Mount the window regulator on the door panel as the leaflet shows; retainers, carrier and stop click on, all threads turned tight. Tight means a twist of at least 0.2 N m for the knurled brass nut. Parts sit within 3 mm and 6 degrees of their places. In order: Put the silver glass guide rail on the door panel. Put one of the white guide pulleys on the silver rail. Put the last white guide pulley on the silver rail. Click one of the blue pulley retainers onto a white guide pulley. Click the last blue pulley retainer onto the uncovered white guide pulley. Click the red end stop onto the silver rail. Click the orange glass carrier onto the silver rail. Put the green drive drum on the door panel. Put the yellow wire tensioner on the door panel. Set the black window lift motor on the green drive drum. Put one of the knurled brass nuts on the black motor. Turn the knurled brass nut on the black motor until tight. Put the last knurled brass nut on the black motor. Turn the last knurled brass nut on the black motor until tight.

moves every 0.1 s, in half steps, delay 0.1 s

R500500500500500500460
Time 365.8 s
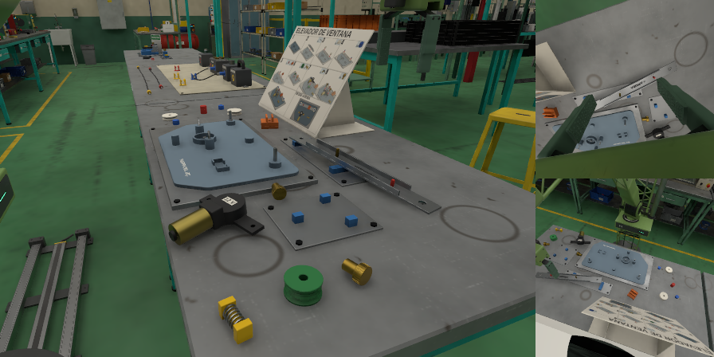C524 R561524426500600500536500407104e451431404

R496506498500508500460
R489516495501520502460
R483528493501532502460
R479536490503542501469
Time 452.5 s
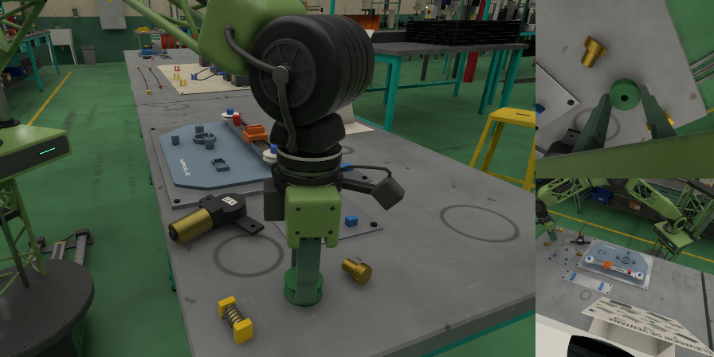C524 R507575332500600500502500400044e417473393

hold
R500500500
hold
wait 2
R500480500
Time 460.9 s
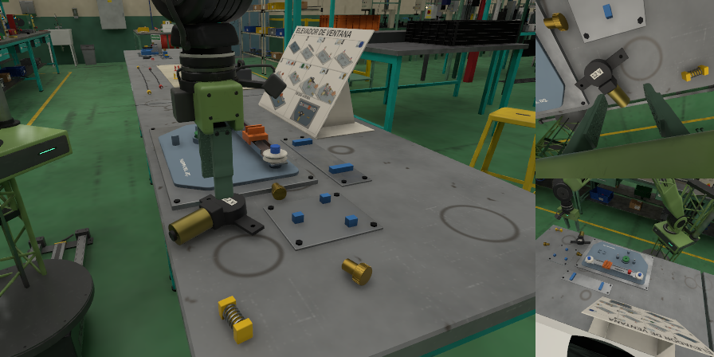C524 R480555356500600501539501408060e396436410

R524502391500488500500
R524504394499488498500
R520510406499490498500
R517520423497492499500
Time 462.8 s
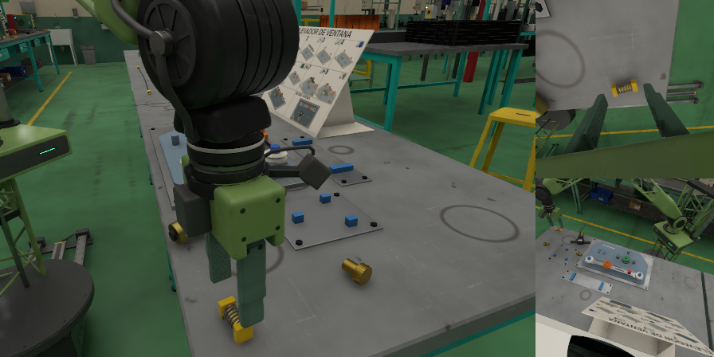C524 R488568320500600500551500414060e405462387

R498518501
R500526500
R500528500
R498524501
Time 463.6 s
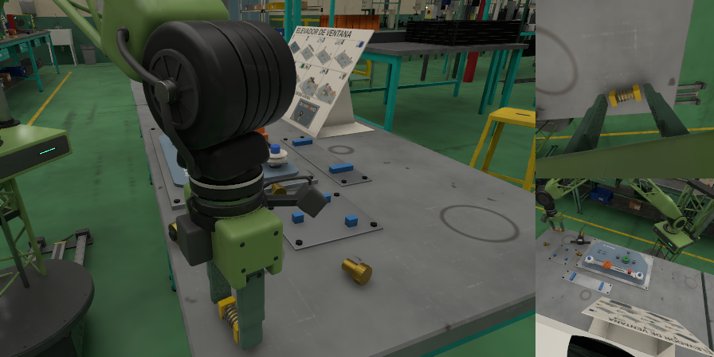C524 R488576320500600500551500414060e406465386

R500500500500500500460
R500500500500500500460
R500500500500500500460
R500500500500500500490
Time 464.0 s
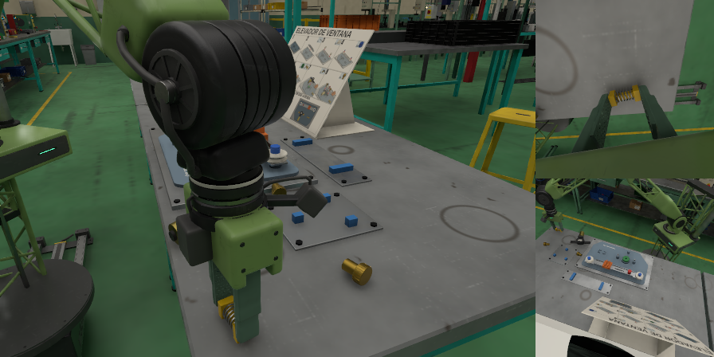C524 R488576320500600500551500414045e406465386

R500500500500500500490
R500500500500500500490
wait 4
R500482500
R500462500
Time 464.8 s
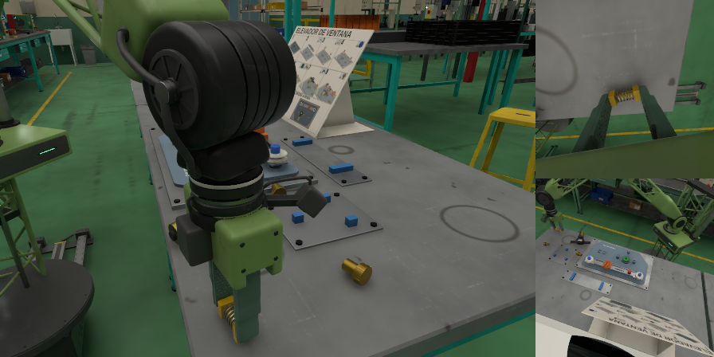C524 R488575320500600500551500414045e406465386

R500444500
R500438500
R499434506
R499438516
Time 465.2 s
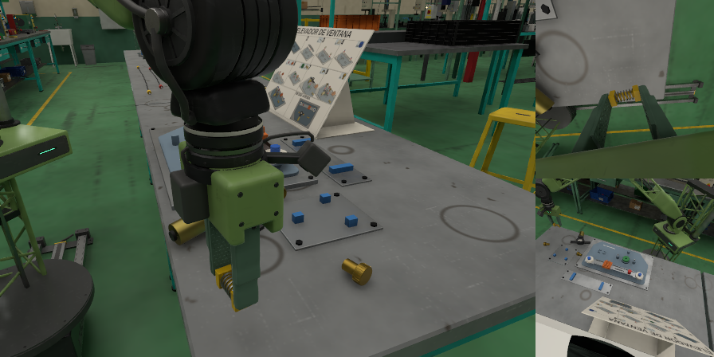C524 R488563320500600500551500414045e404461388

R495450535
R490464556500502500500
R486480578500504500500
R484492596500506500500
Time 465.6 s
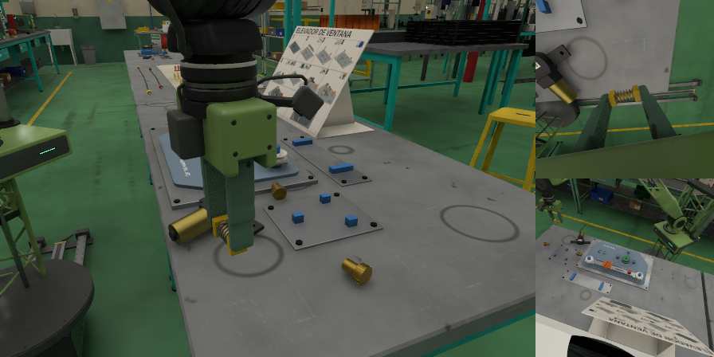C524 R487554327500600500551500414045e401452394

R485498605501506502500
R483500606501506502500
R482500605500506500500
R482498605502506499500
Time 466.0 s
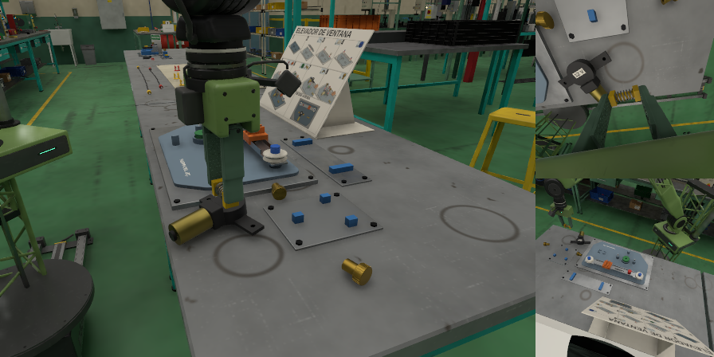C524 R483553352500600500546500411045e397439407

R483498606503504501500
R483502606501504502500
R483500606500506500500
R485498605500506500500
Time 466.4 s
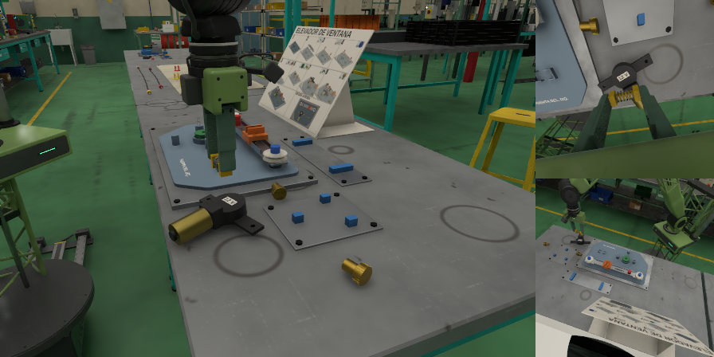C524 R479553375500600500543500410045e394429420

R483498606501506502500
R482500605501506502500
R482500605
R483502602502504499500
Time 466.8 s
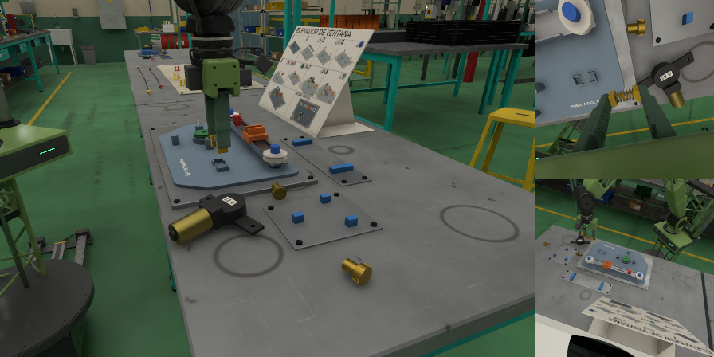C524 R476553398500600500539500408045e391422434

R486510590502506499500
R490520570501504502500
R493534546501502502500
R495542525
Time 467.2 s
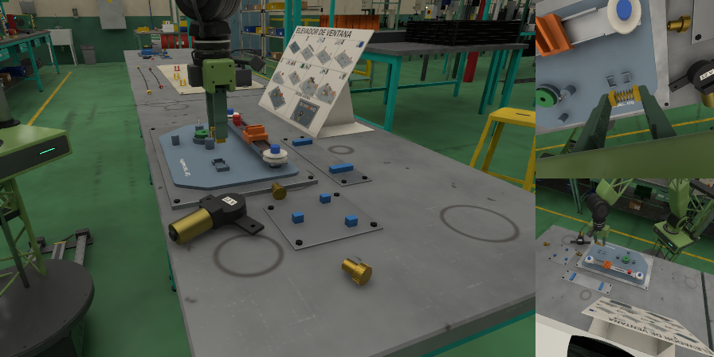C524 R473556416500600500536500407045e390418444

R497540509
R501536502
R500524500
R500514500
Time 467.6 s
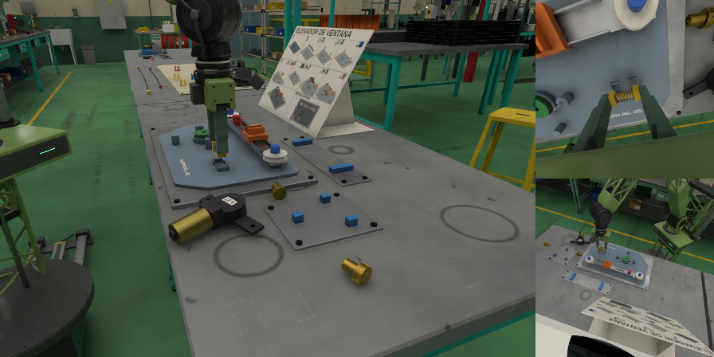C524 R473565418500600500536500407045e393420444

hold
hold
hold
R500504500
R500510500
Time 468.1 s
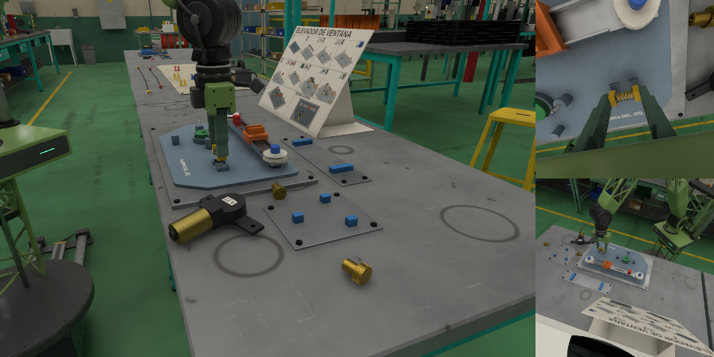C524 R473566418500600500536500407045e394421444

R502512499
R502512499
R497510499
R498510501
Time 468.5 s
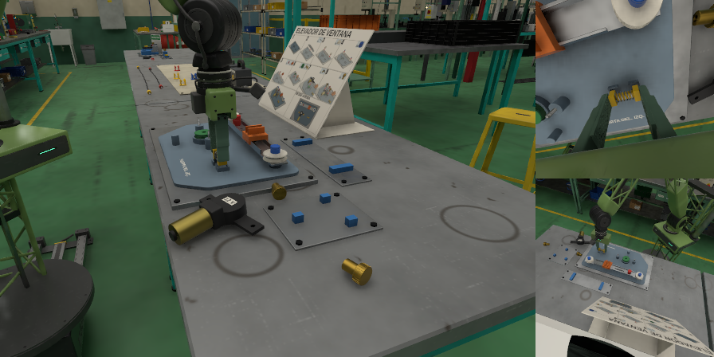C524 R473568418500600500536500407045e396422443

hold
R504504502
R504504499
R503506498
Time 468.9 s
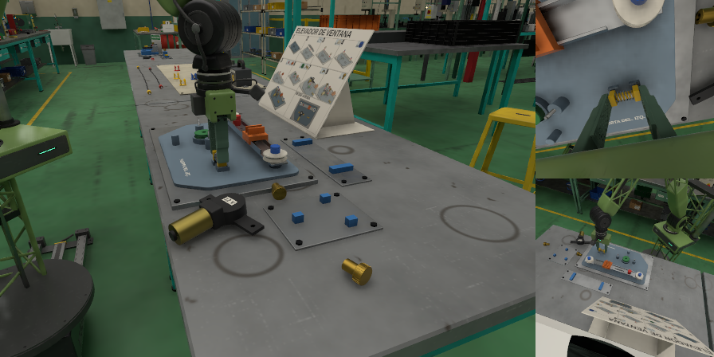C524 R473569418500600500536501407045e396423443

R499506496
hold
R499504498
R500500500
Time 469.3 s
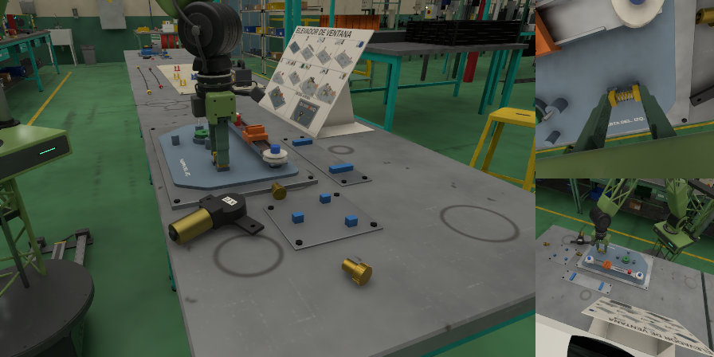C524 R473570418500600501536500407045e396423443

R500506500
R500512500
hold
hold
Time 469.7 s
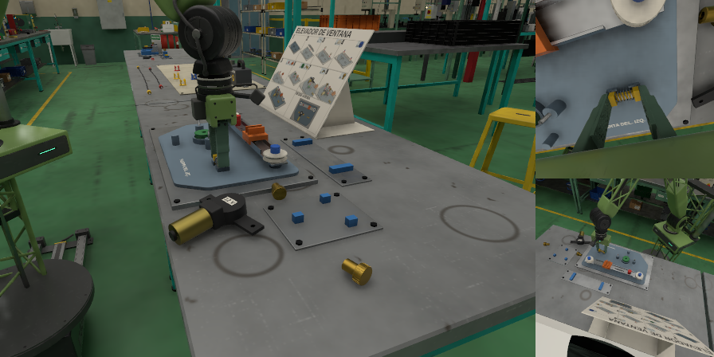C524 R473571418500600500536500407045e397424443

R500502500
hold
R500502500500500500510
R500502500500500500509
hold
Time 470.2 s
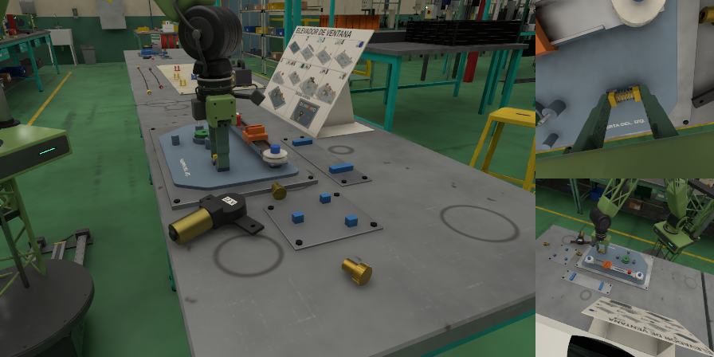C524 R473571418500600500536500407052e397424443

hold
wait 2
R500482500
R500460500
R499444496
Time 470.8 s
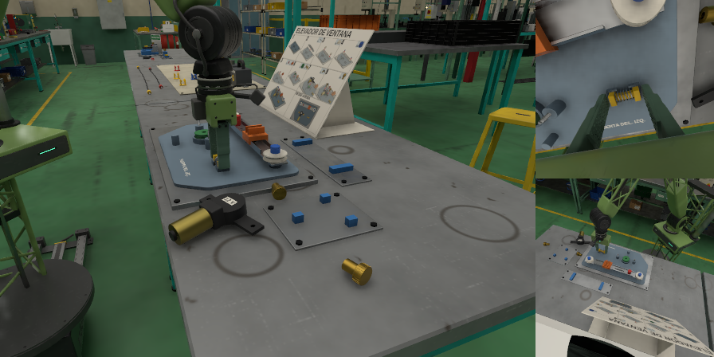C524 R473571418500600500536500407054e397423443

R500442486500498500494
R501452463502492499500
R502466440503486498500
R504482414502482496500
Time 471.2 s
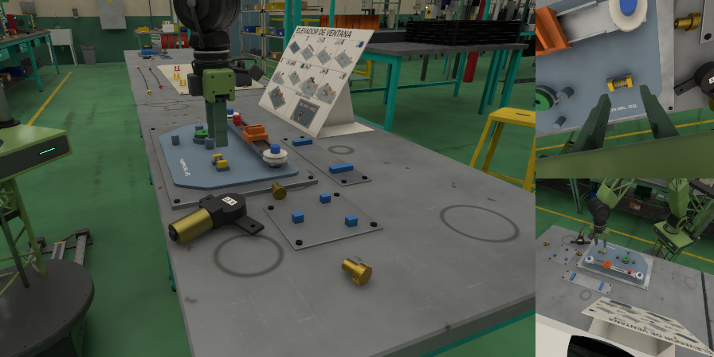C524 R473559416500600500537500407048e391419443

R504494397504480495500
R504500390504478495500
R503502388503476493500
R504502393503476493500
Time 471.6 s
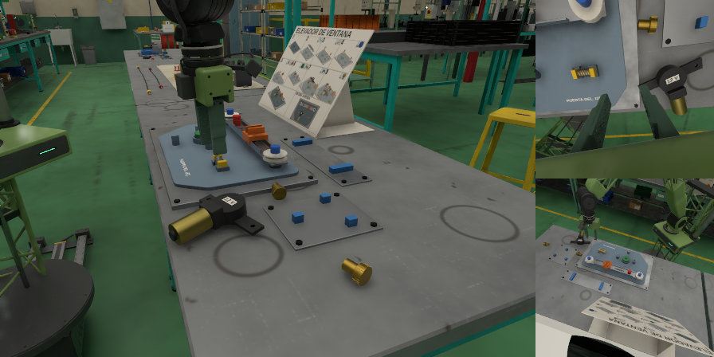C524 R474556393503600504552502415048e389422430

R503504396501478494500
R504516414501484494500
R503526437499488496500
R502532464501492497500
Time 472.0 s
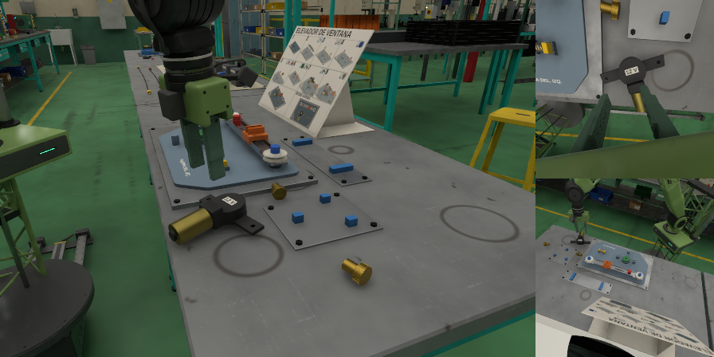C524 R474557373506600506564501423048e390427417

R500532486
R499520496
R500506500
hold
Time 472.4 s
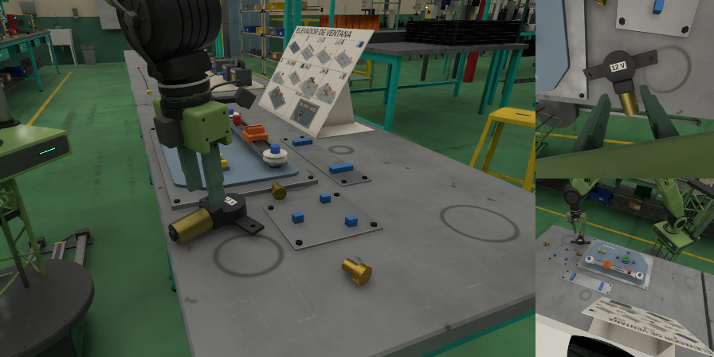C524 R474563367508599507568500426048e392431412

hold
R500508500
R501518502
R502526503
R502528503
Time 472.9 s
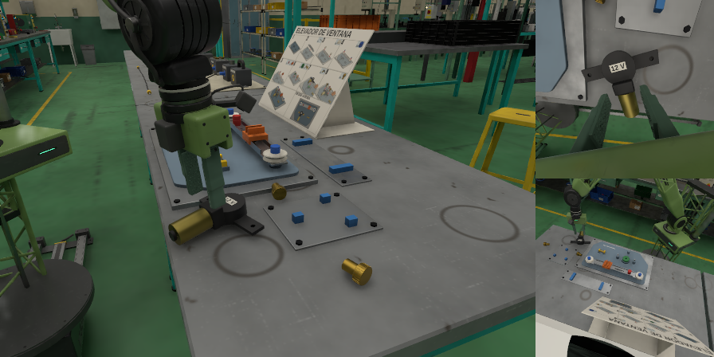C524 R474565367508599507568500426048e393432412

R501530502
R501528502
R501522502
R501516502
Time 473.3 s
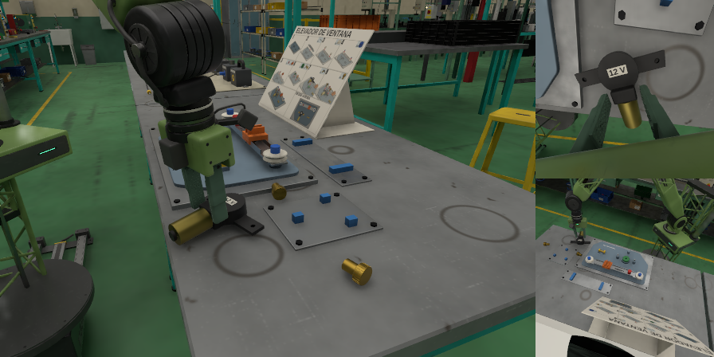C524 R475572367508599507568500426048e395435411

R501510502
R500504500
hold
R500500500500500500460
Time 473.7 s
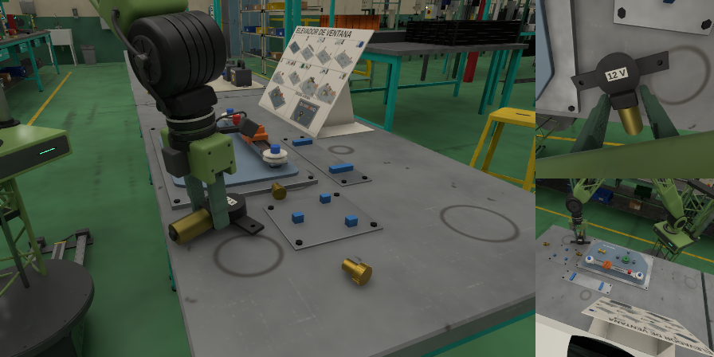C524 R475574367508599507568500426048e396436411

R500500500500500500460
R500500500500500500460
R500500500500500500464
hold
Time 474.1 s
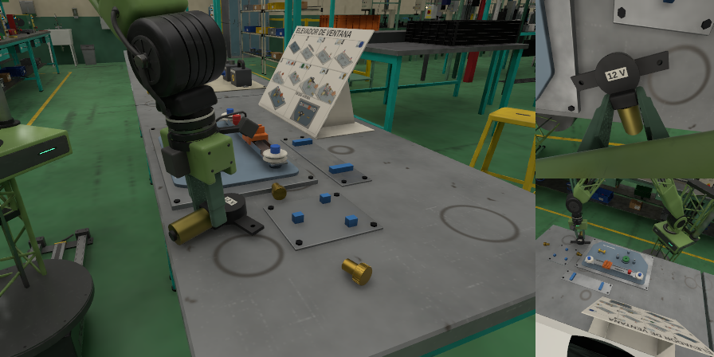C524 R475574367508599507568500426036e396436410

hold
hold
hold
R500480500
R500460500
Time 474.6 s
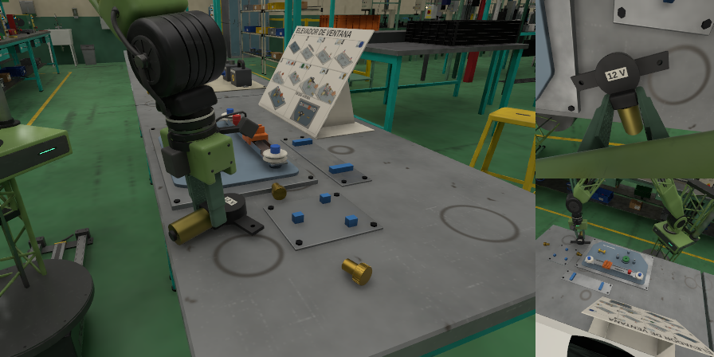C524 R475574367508599507568500426035e396436410

R500438500
R500426500
R499424506
R496432515500502500500
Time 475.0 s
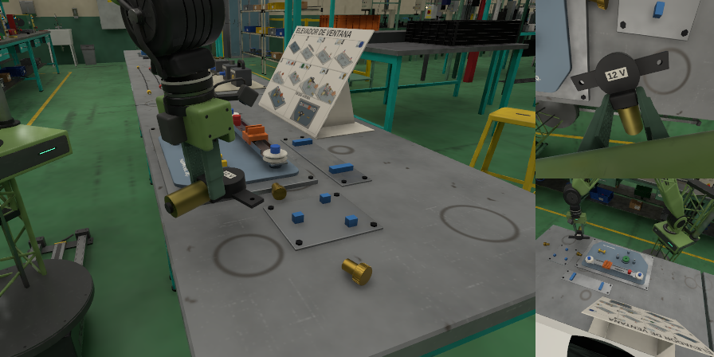C524 R475560368508599507568500426035e392431413

R489448537498504501500
R482462561498508501500
R476480585499510503500
R472492600501512504500
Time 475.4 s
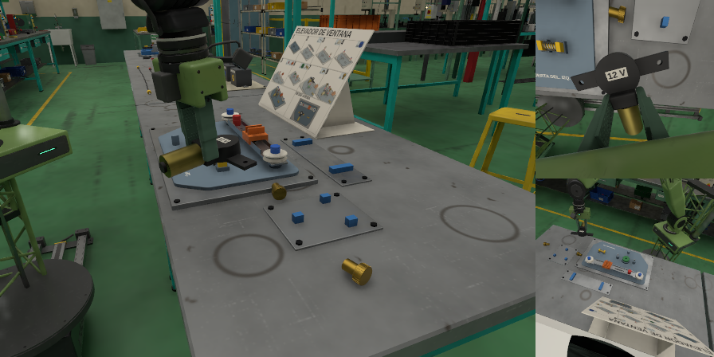C524 R472551378507600506564500423035e386423421

R469496606498512504500
R468496609498512504500
R468498609499514503500
R469498606499514503500
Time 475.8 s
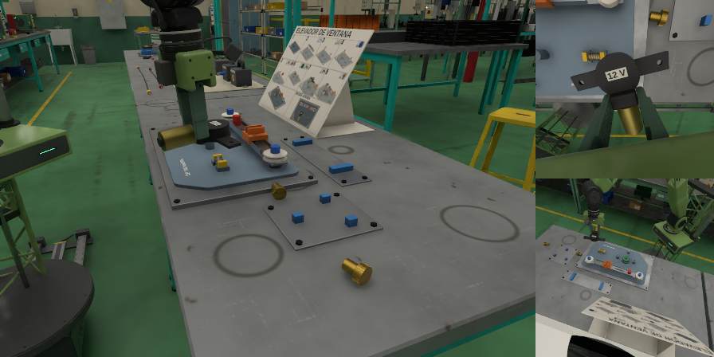C524 R466551401505600504557500418035e382415434

R467496608501512504500
R468496609501512504500
R468498609499512503500
R467496608499512503500
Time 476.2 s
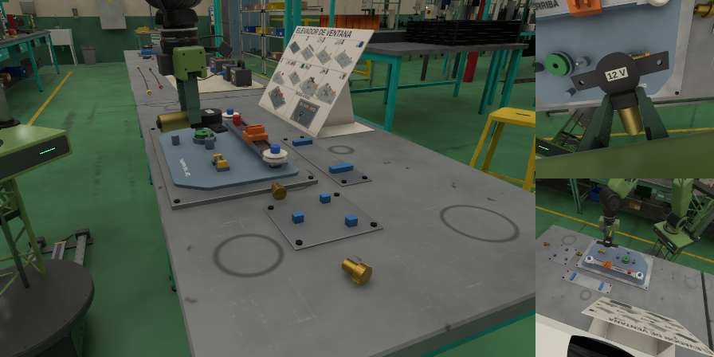C524 R459551424503600502548501412035e377409448

R469498606498514504500
R471500603498514504500
R475506590499510503500
R478514571501508502500
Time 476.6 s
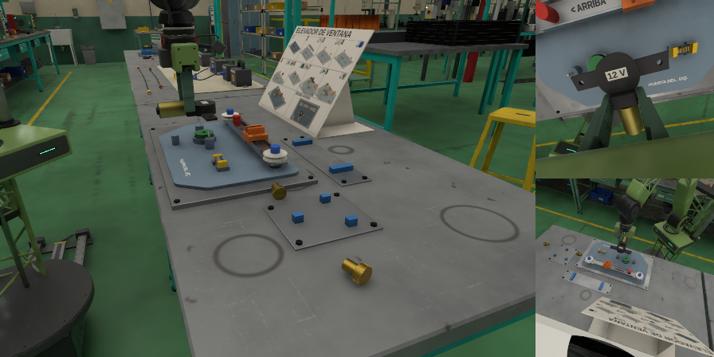C524 R452551447501600500539500408035e373405461

R487520545
R494524523500502500500
R498520508
R499510503
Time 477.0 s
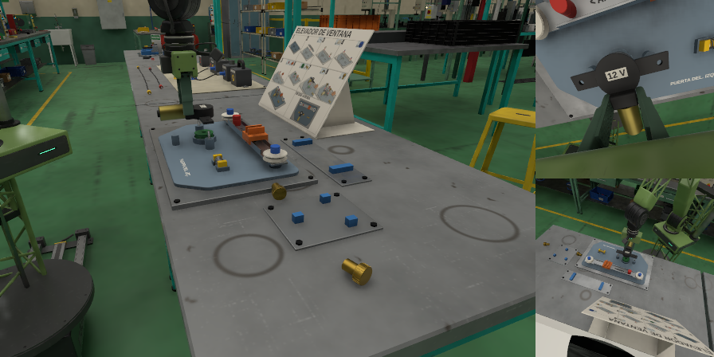C524 R449556456500600500536500407035e375405466

R500502500
hold
hold
hold
R500504500
